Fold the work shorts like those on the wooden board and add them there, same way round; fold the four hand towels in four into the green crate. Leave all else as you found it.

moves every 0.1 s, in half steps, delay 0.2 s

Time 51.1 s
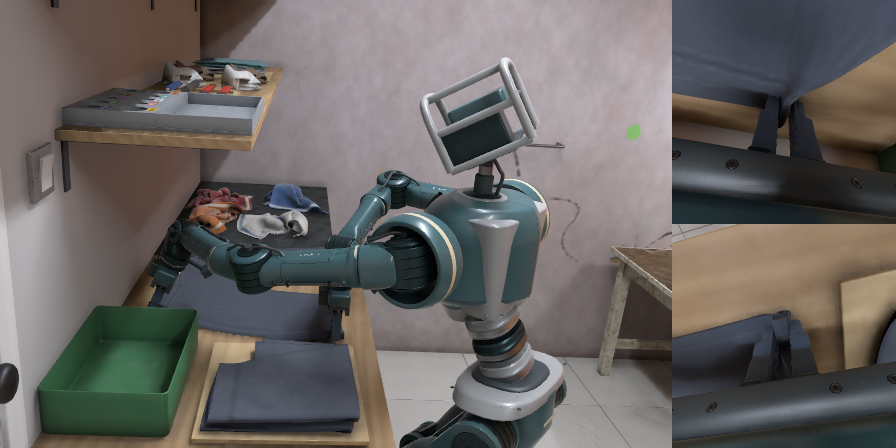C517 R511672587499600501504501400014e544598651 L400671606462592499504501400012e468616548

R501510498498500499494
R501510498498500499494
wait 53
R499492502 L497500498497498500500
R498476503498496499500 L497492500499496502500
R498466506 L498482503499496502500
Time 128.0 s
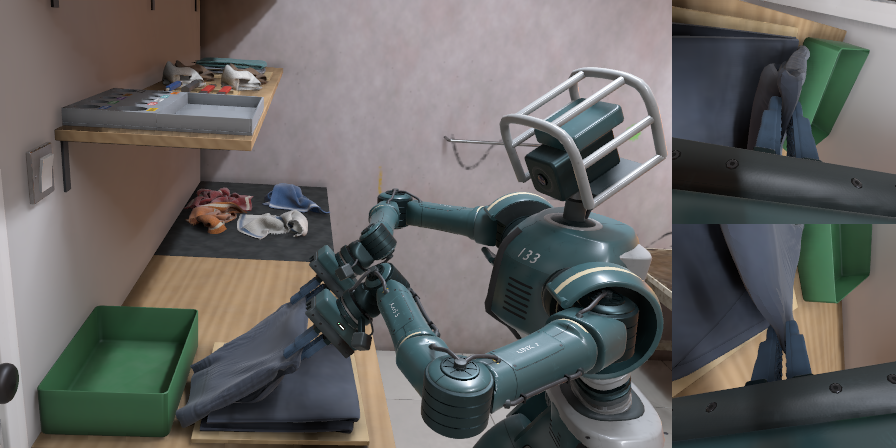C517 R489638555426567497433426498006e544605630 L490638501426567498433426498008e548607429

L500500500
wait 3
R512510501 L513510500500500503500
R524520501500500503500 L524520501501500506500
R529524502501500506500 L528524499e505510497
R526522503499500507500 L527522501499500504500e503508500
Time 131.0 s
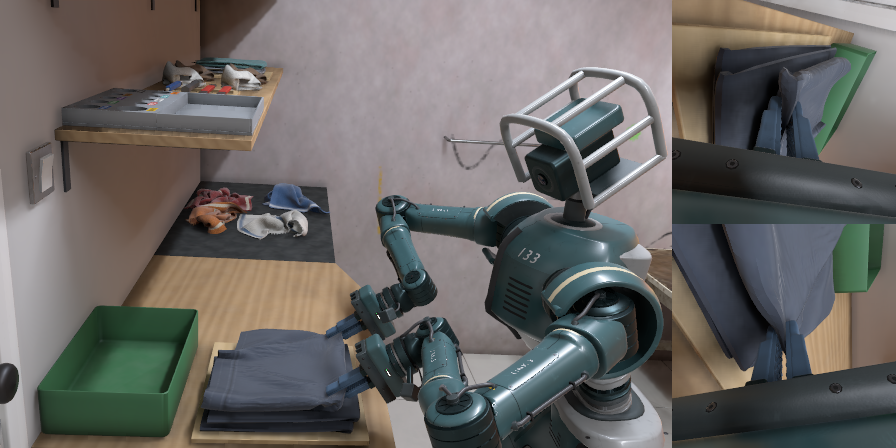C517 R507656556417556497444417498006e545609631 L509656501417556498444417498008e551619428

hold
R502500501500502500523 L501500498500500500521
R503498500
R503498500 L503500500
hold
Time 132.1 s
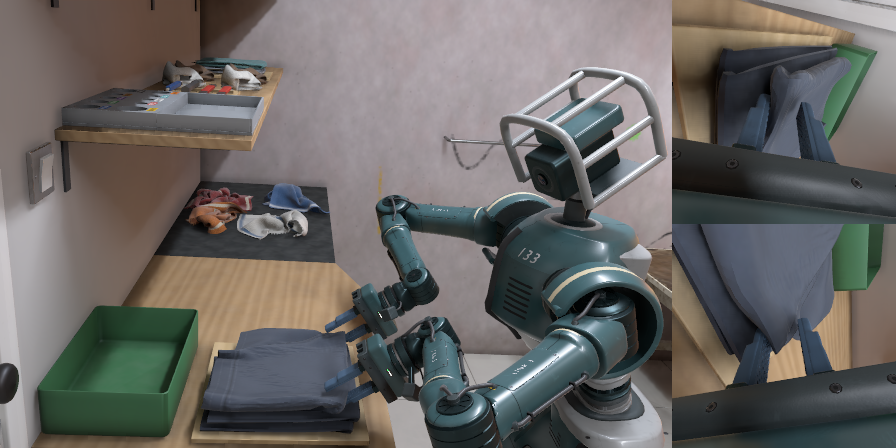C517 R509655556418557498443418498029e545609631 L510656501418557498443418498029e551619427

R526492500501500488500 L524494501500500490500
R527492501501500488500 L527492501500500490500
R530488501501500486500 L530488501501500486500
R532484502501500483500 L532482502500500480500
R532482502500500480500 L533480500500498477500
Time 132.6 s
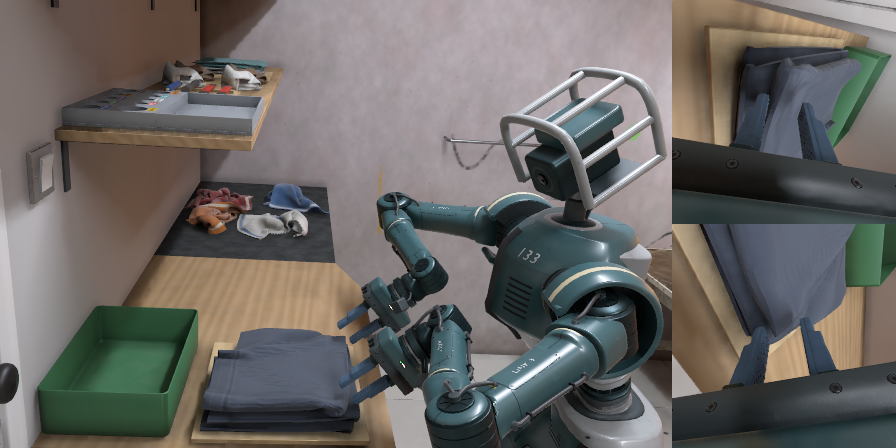C517 R516653556424565498435424498033e545607631 L518654501424565498435424498032e551618428

R532482502500500480500 L532482502500500480500e492482507
R520488500500500487500 L519490502e495486503
L506496499500500497500
L500500500
hold
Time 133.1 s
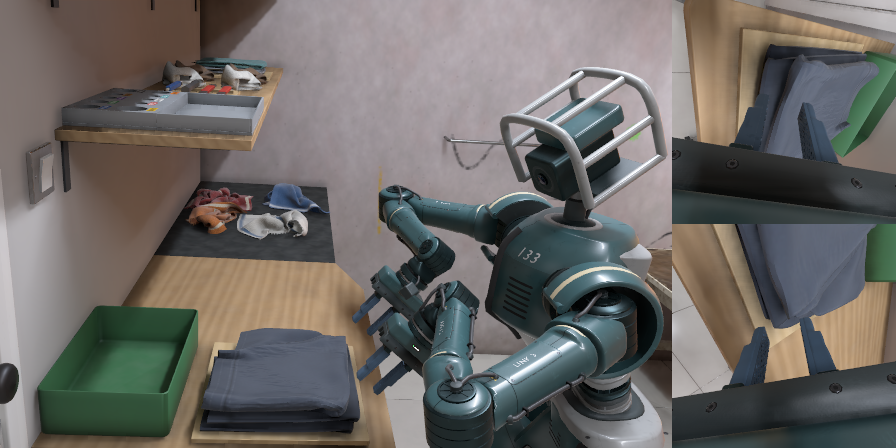C517 R524649557436576498424435497033e545603632 L525649502435576498424435498032e549615429

hold
hold
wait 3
R495488506508492493507 L496486499506490492508
R491476511513482487513 L493474499511480486515e492476501
R490470515514478485500 L492470501515478484500e492458504
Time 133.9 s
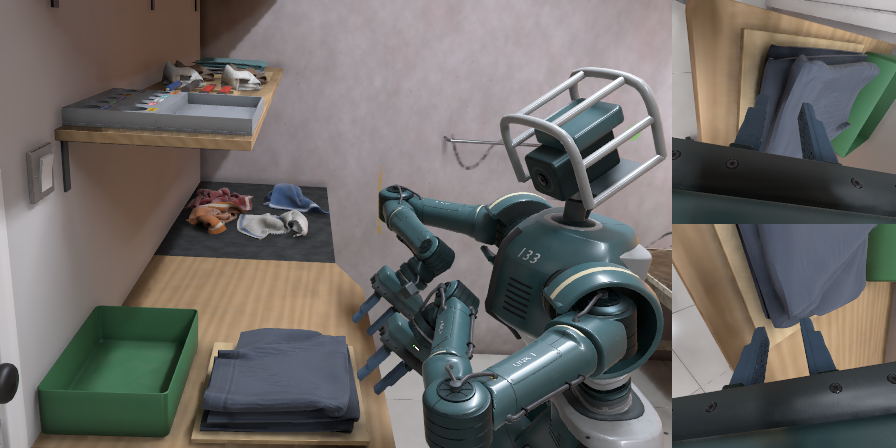C517 R524649557436577498423436496033e545603632 L525649502436577498423436497032e549614429

R492470517514478485511 L493470502515478484509e494456498
R490470515515478484500 L493470499514478485500e496458502
R492470514514478483506 L492470501512478484506e496456502
R492470514512478484500 L492468501514478483500e498468503
R490468515514478485507e508486506 L493468502515478484507e500472500
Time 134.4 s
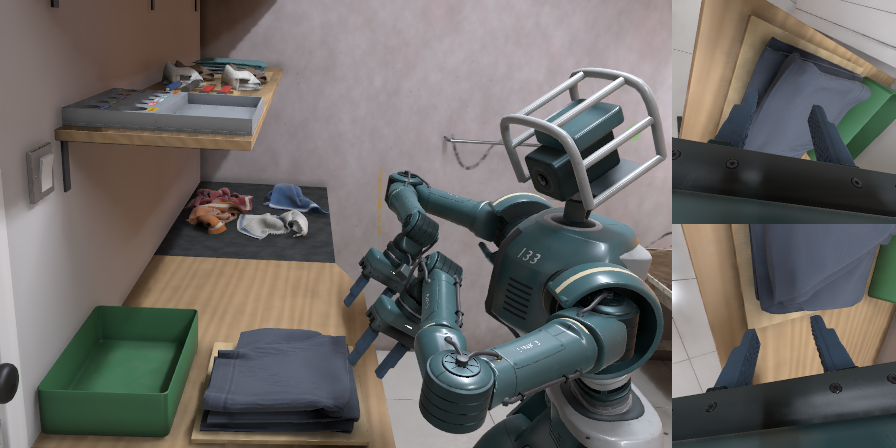C517 R521641561449586497418450472057e550595637 L523641502449586497418450473057e547605429

R492470517514478485500e509476505 L493470502514478485500e500478500
R492470517514478485504e508476503 L492470501514478485504e498482503
R493476512510474487500e508484503 L493476502510476487500e498476506
R491484508509470489503 L493480502506474489503e495468509
R489486507507470491500 L495480503506474489500e496468512
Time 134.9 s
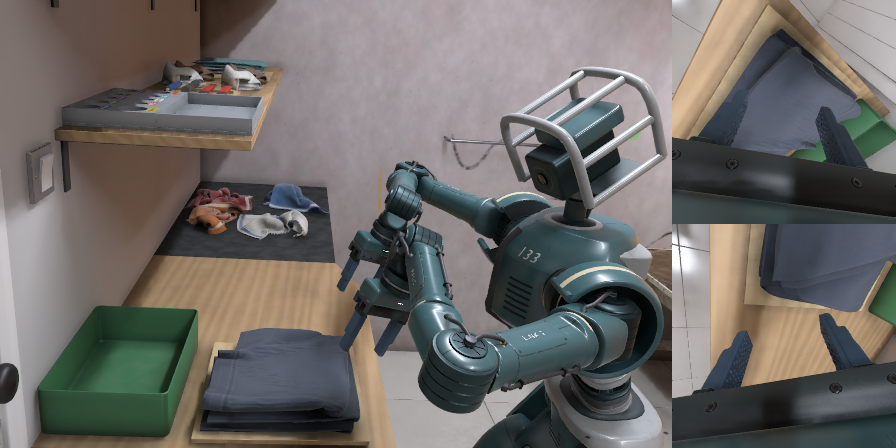C517 R519632565463593498420467450070e553589639 L521632502463593499420467450070e547598429

R492486507507470491504 L495480503506474489504e496474512
R493486505507468491500 L495480503505474491500e495478513
R492486507506468489504 L495480506505474491504e496474512
R492486507506470489500 L493482505506474489500e497474513
R492486507506470492503 L495482503506474489503e500476510
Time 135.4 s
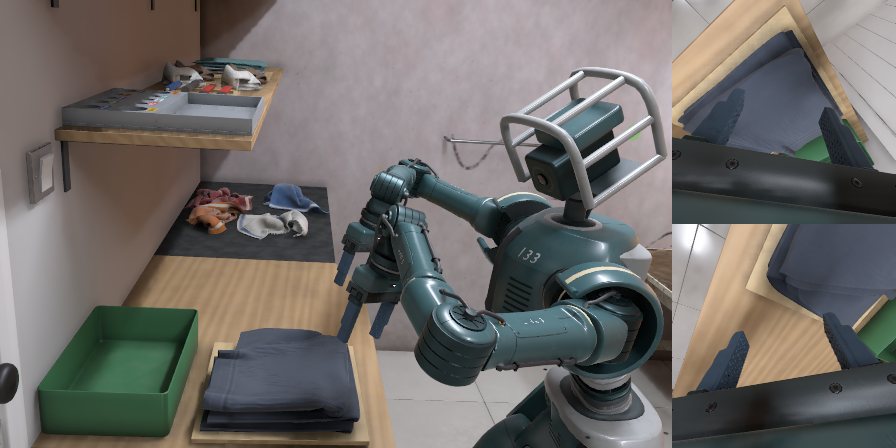C517 R517628567473596495436478426081e554587640 L520627504473596496432478430081e546590433

R492486507506470492500 L496482505506476489500e500478510
R492486507507470491504 L496480505505476491504e500476510
R491486508507468491500 L495480503505474491500e499480512
R492486507507468491504 L495480503506474489504e497484513
R494486508507470491500 L495480506506474489500e501480508
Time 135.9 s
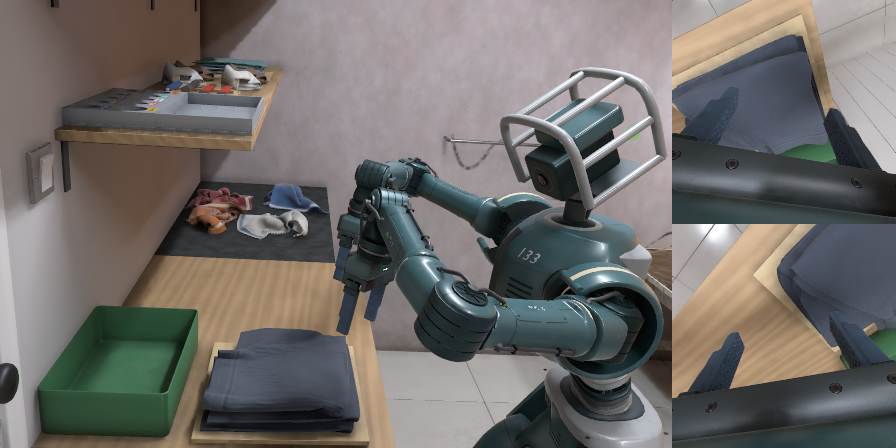C517 R515624569484599494459488410088e553586639 L519621505484599495450487414088e545583436

R491484508506470489503 L495480506506474489503e504472508
R491484508506470489500 L493480505505474491500e504476508
R493486509507470491504 L493480505505474491504
R493486509507468491500 L496482505506474489500
R492486507506470492500e494484488 L496482505505476491500
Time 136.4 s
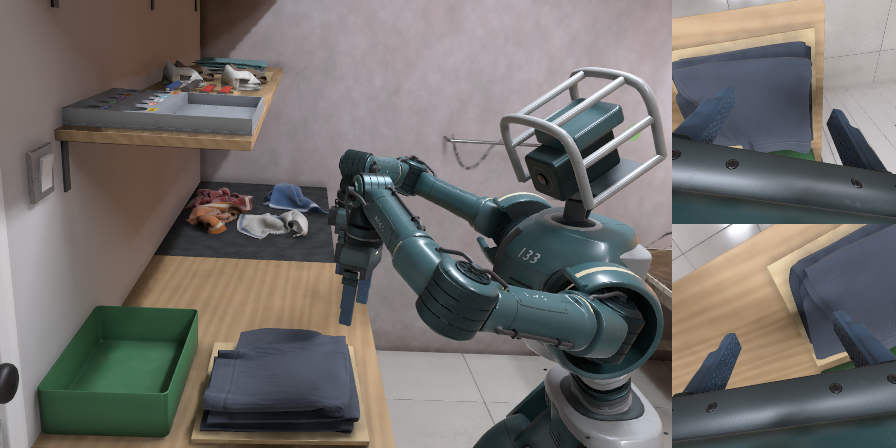C517 R513620571495600497486496401099e551585637 L517616506494600497472496404099e546577438

R495492503504482495500 L498488503504486495500
hold
hold
L500500500500500500500
hold
B500499500
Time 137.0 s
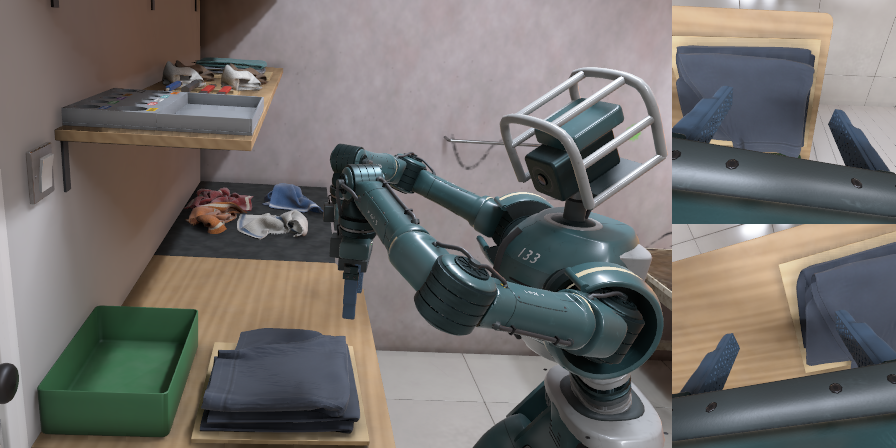C517 R512618572500600500504500400099e549583634 L517613507500600500485500401099e545576440

B500498500
L499500502 B500496500
B501494500
B501493500
B501492500
B500490500
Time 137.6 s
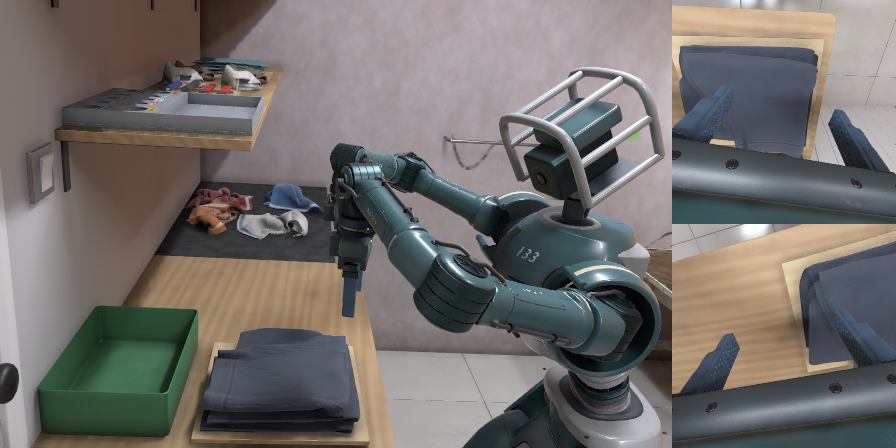C517 R512618574500600500503500400099e549583636 L516613509500600500485500401099e545576441

B501488500
L500500500 B501487500
B501486501
B501484501
B502482500
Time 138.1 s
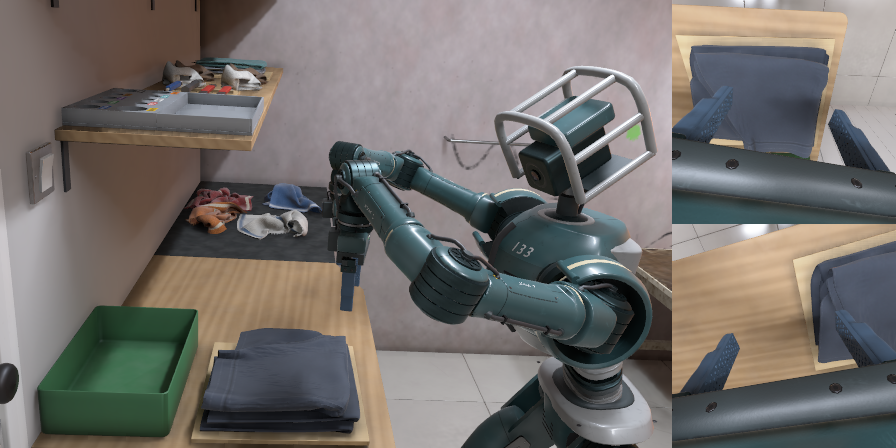C517 R511618580500600500503500400099e549583641 L516613515500600500485500401099e545576447

B502481500
B502480500
B501479501
B501477501
B502476500
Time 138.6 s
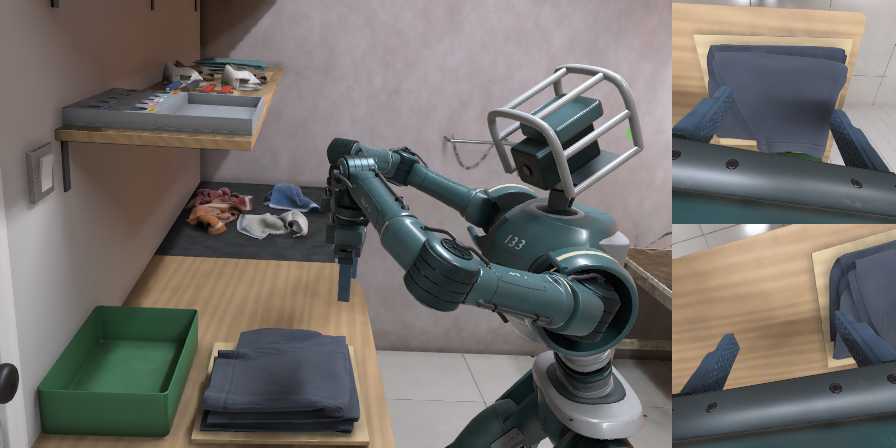C517 R510618590500600500504500400099e547583651 L515613525500600500486500401099e544576457

B502475500
R500500500 B502473500
B502472501
B503471501
B503470501
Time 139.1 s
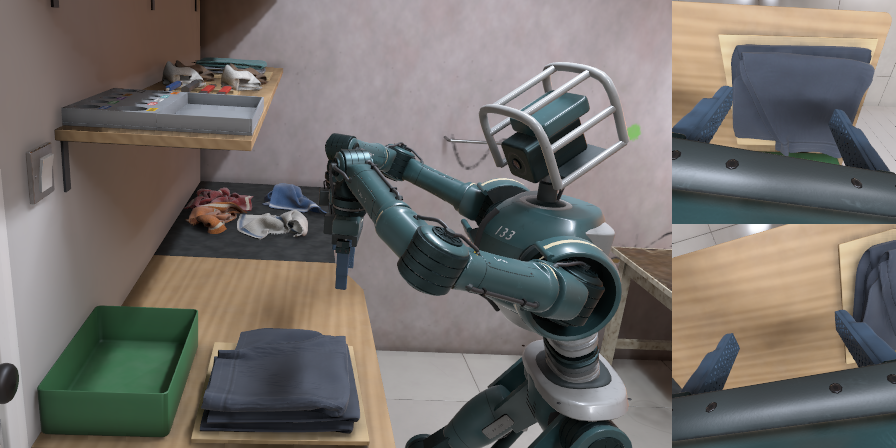C517 R509618604500600500504500400099e546583664 L513613539500600500486500401099e543576470

B503469500
B502468500
B502467501
B503466501
B503465501
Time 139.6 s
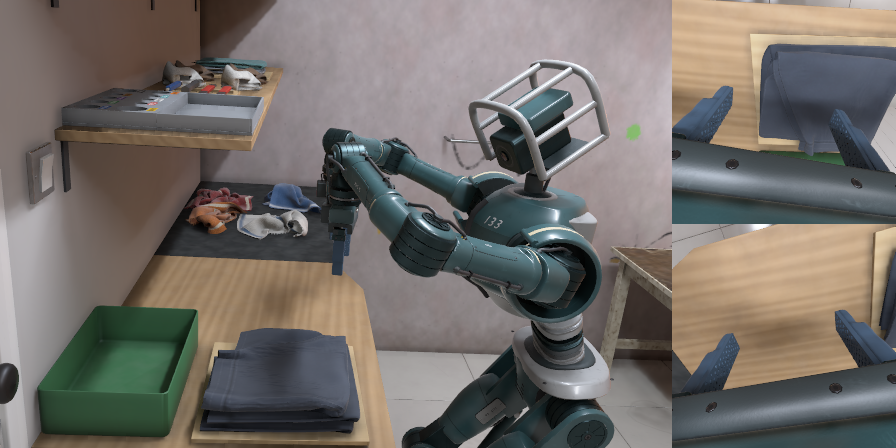C517 R507618621500600500504500400099e544583681 L511613556500600500486500401099e541576487

B503464500
B503464500
B503463501
B503462501
B503462501
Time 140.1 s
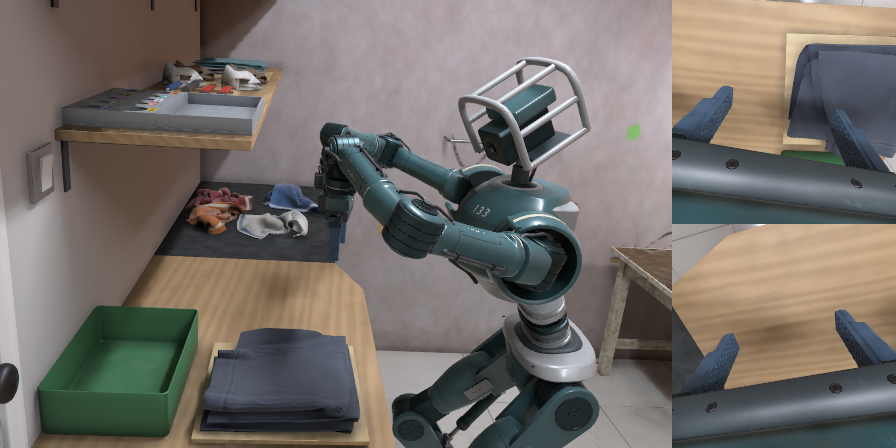C517 R504618640500600500504500400099e542583700 L509613575500600500486500401099e539576506

B503461500
B503461501
B503460501
B503460501
B503460500
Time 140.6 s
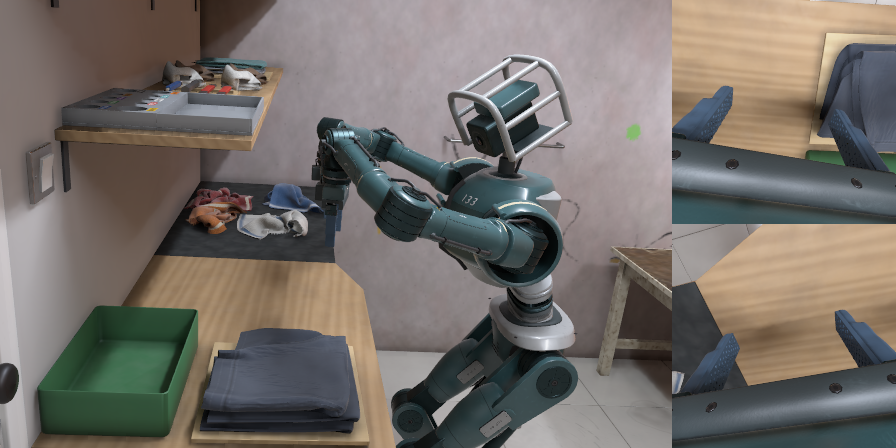C517 R502618661500600500505500400099e539583721 L507613596500600500487500401099e537576527

B504460500
B504459501
B503459501
B503459501
B503459501
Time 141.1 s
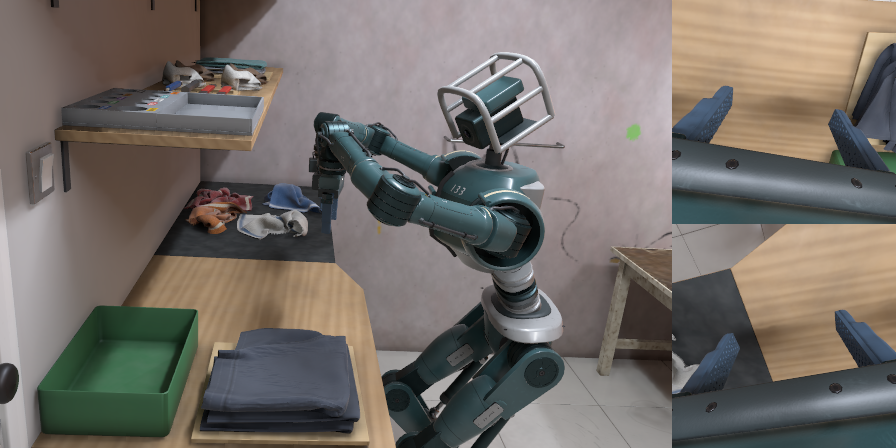C517 R499618683500600500505500400099e536583743 L504613618500600500487500401099e535576548

B503459501
B503459501
B504459500
B504460500
B503460501
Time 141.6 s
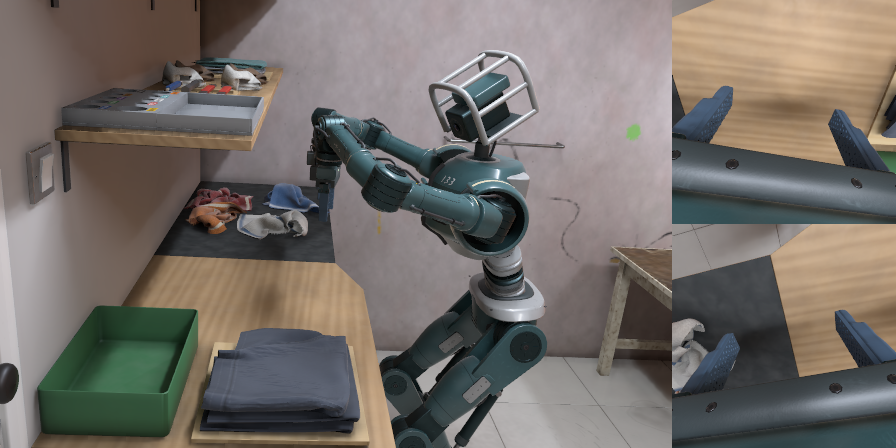C517 R497618705500600500505500400099e533583765 L502613640500600500487500401099e532576571

B503460501
B503461501
B503462501
B503462501
B503462500
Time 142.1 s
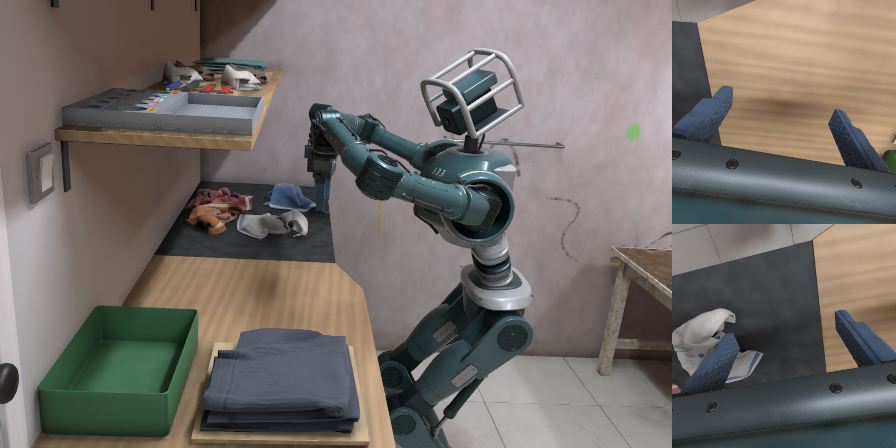C517 R494618726500600500505500400099e530583787 L499613661500600500487500401099e530576592

B503463500
B503464501
B503465501
B503465501
B503466500
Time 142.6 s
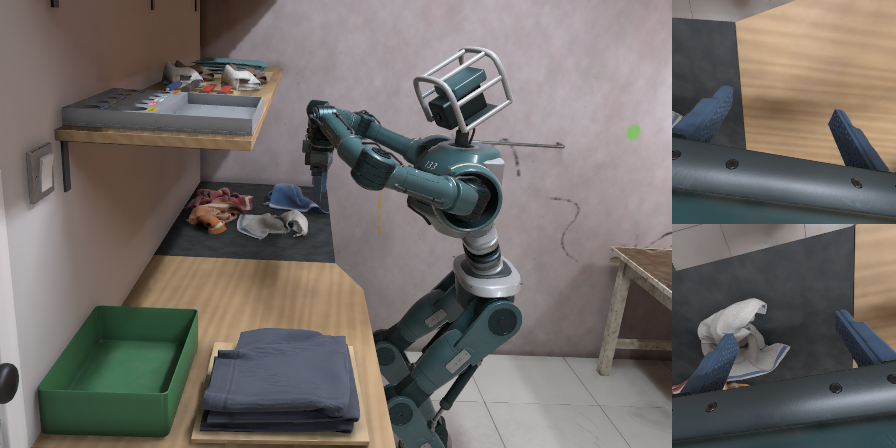C517 R491618746500600500506500400099e528583807 L497613681500600500488500401099e528576613

B503467500
B502468501
B502469501
B502470500
B503471500
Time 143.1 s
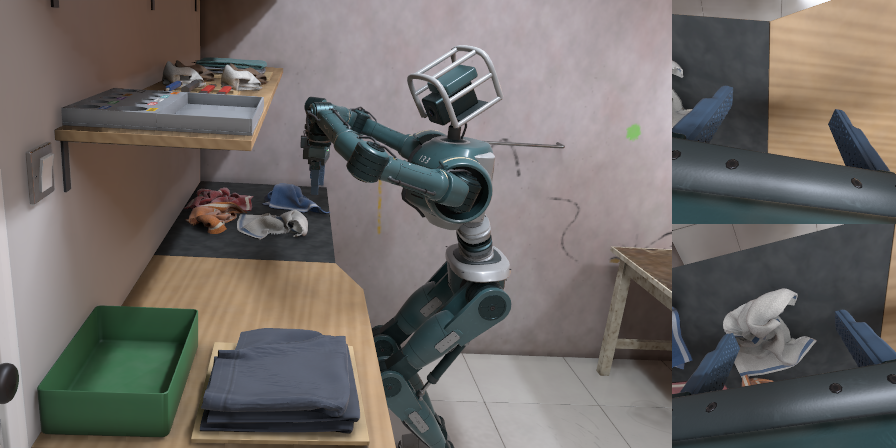C517 R489618764500600500506500400099e525583825 L495613699500600500488500401099e525576631

B503473501
B502474501
B502475500
B502476500
B502477501
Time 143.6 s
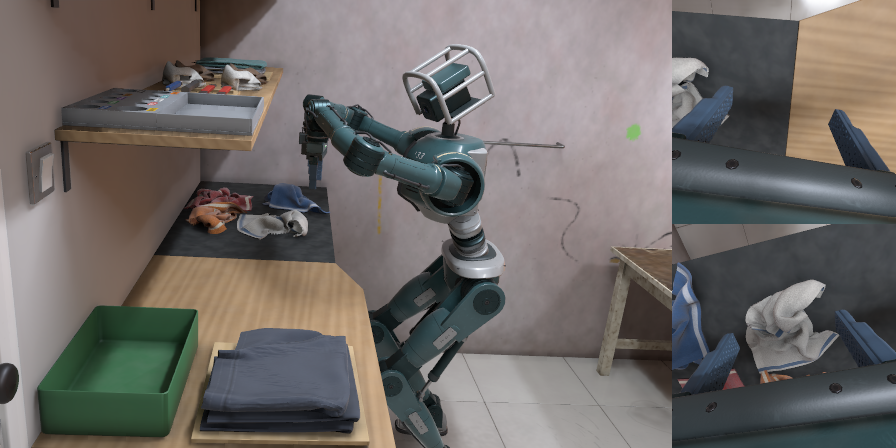C517 R487618779500600500506500400099e523583840 L493613714500600500488500401099e524576646

B501479501
B501480500
B501482500
B502483500
B502484500
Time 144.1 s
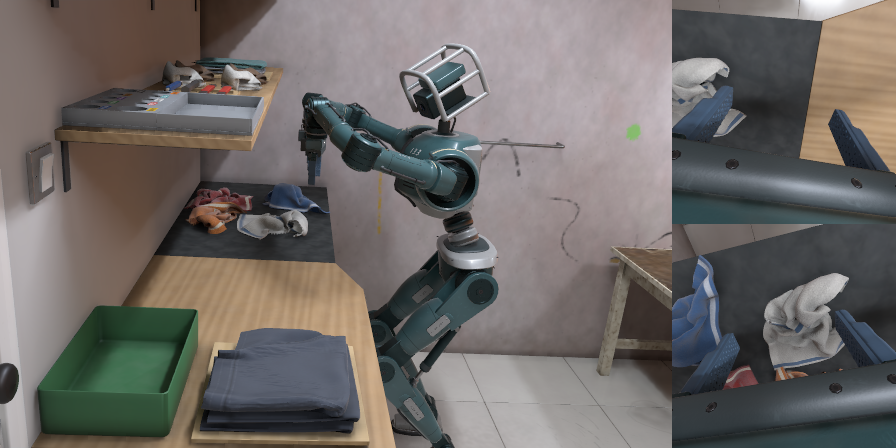C517 R485618791500600500506500400099e521583852 L492613726500600500488500401099e522576658

B501485500
B501487501
B501489501
B501491500
B500492500
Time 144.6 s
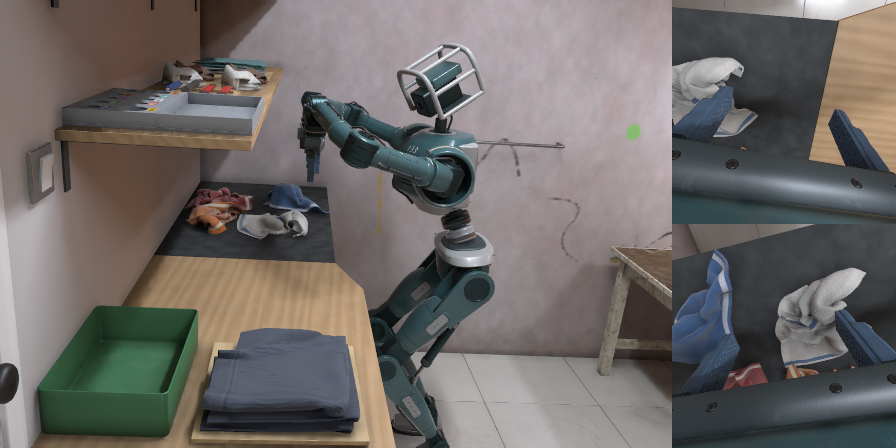C517 R484618798500600500506500400099e520583861 L491613734500600500488500401099e521576666

B500493500
B500495500
B501497500
hold
hold
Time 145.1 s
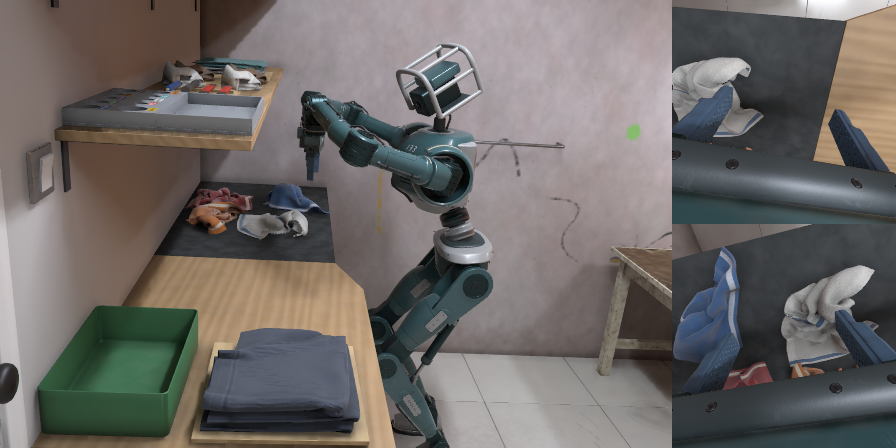C517 R484618802500600500506500400099e519583865 L490613737500600500488500401099e521576671

hold
R486510505500514500493 L479522507500508500493
R471520508500530500486 L458546515503516500486
R464524510500536500500 L450556519502518497500
R465524508500534500493 L451554517503518500493
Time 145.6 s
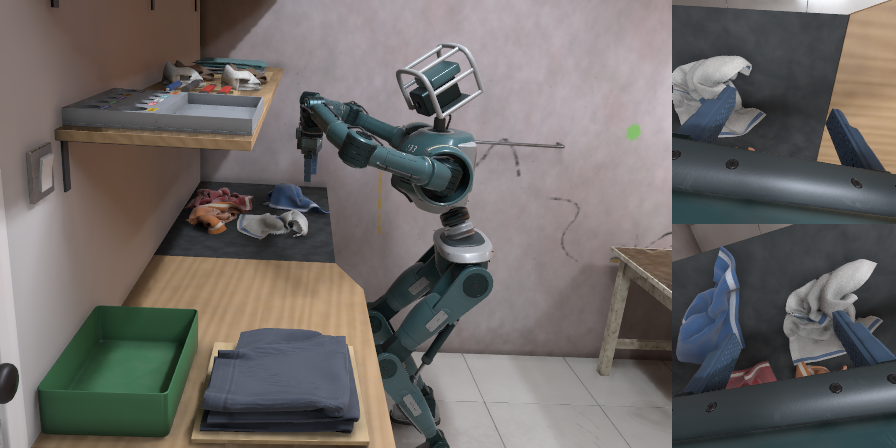C517 R482619803500600500499500400090e519583865 L487616738500600501484501401088e520577671

R468524508500534500500 L452554519503520500500
R467524507500534500493 L451554517503520500492
R465522508499534502500 L451554517503518500500
R467522510499534502493 L451552517503518500493
R467524510500536500500 L451552517502518501500
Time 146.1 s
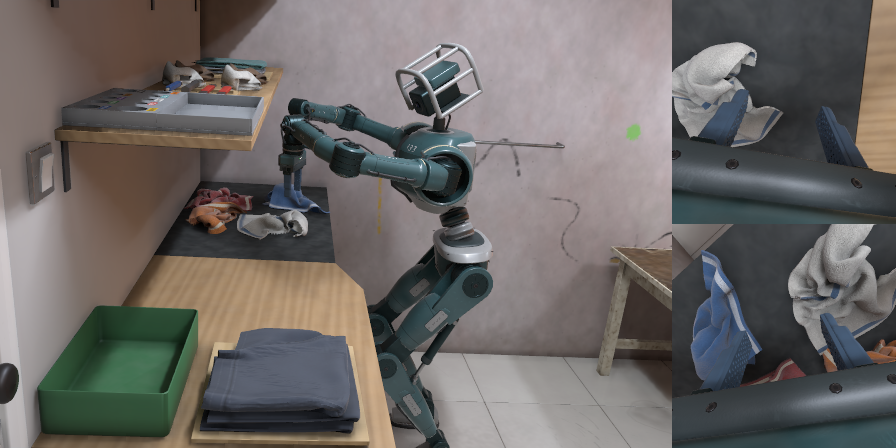C517 R472626805500600500466500406072e517586863 L473631743502600503467504406070e514586679

R465524508500536500493 L451554517502518501493e488520539
R465522508500534500500 L452554516503518500500
R467522510502534501493 L452552519503518500493
R467522510502534501500e493500489 L451552517503518500500
R467524507500534500494 L451552517503520500493
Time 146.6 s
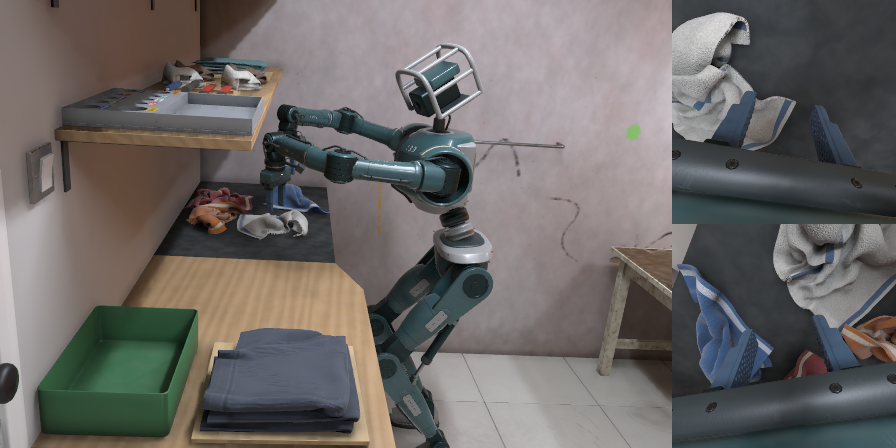C517 R463632808500600500437500422053e515588861 L460646748504600505451506413052e510594690

R465524508499534502500 L451552517503520500500
R468522508499532502500 L454550517502516501500
R482512506500520500500 L471530511502510501500
hold
R500500500
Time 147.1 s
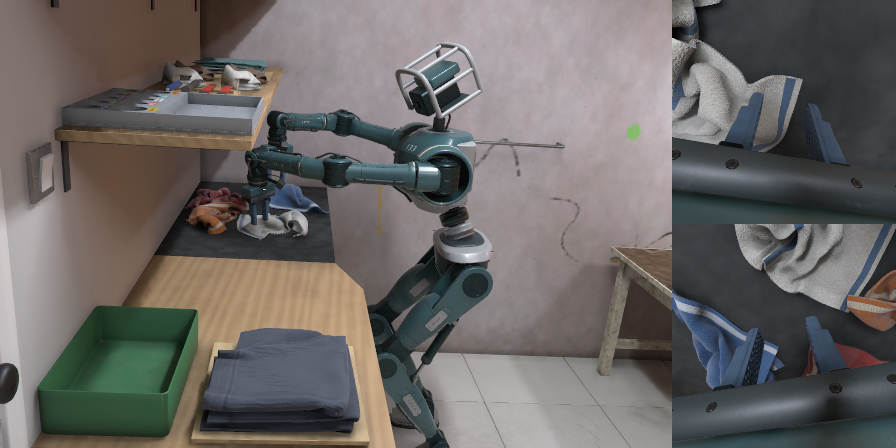C517 R454638810500600500416500445045e513590857 L447659753506600506437509423042e508602708

hold
L500504500
L500518500
L500534500
L502542501
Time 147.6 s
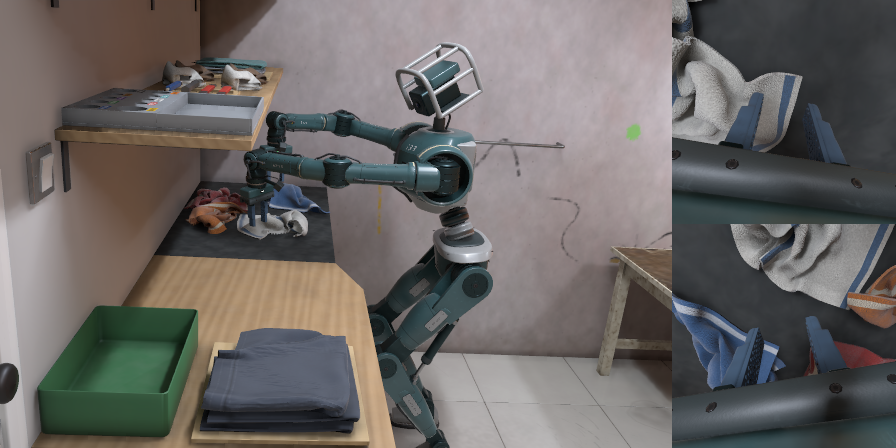C517 R454638810500600500416500446045e512590857 L447660753506600507437509423042e508603711

L503544500
L501534498
L500522500
L500516500
L500516500
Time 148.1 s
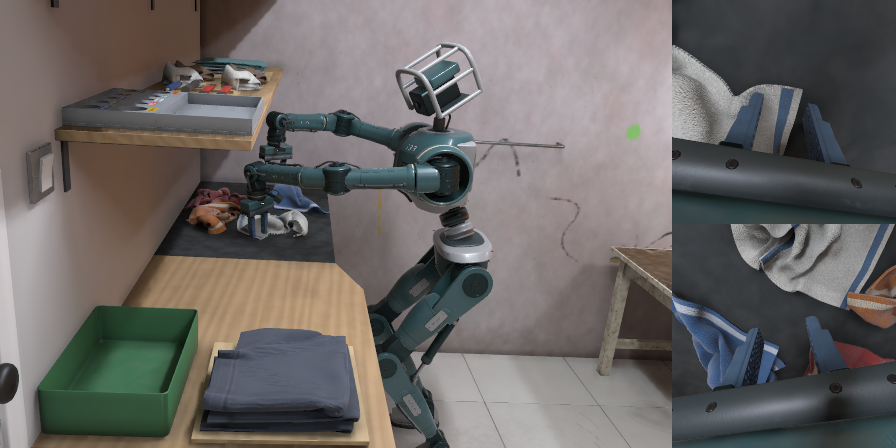C517 R454638810500600500416500446045e512590857 L447670753506600507437509423042e509608711

L500512500
hold
L500510500500500500493
hold
hold
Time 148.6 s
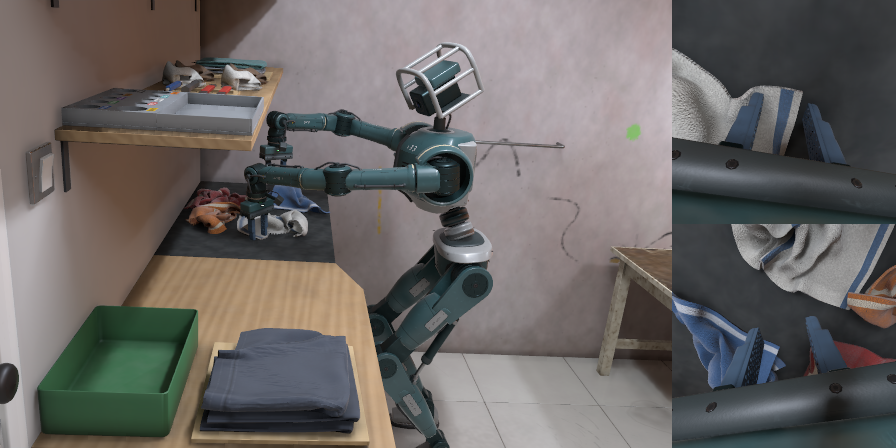C517 R454638810500600500416500446045e512590857 L447672753505600506437508423042e509609712

hold
L503510502501500498490
L503510502501500498490
hold
hold
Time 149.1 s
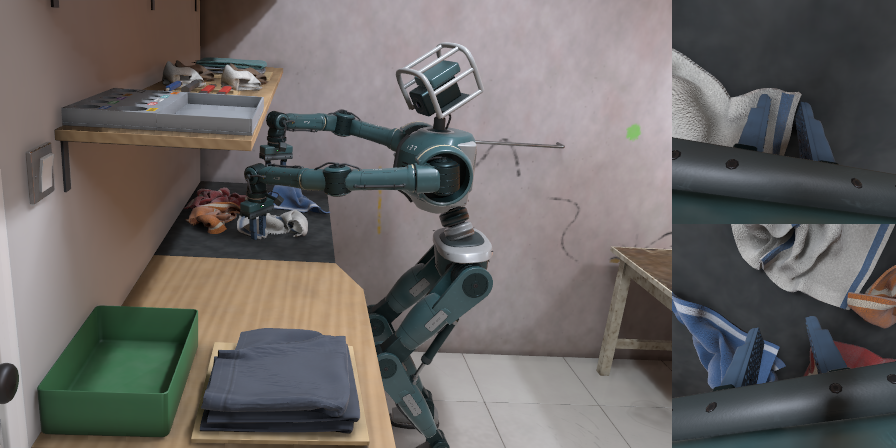C517 R454638810500600500416500446045e512590857 L447672753505600507437508423027e509609712

L500510500500500500492
hold
hold
hold
L498510496498500499492
hold
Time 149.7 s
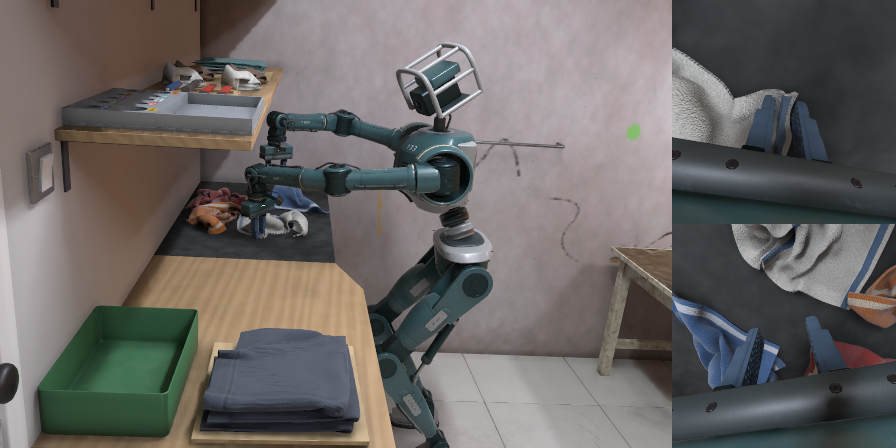C517 R454638810500600500416500446045e512590857 L448672754505600507436509423019e509609712

hold
hold
L495510491499498502494
L495510491499498502494
hold
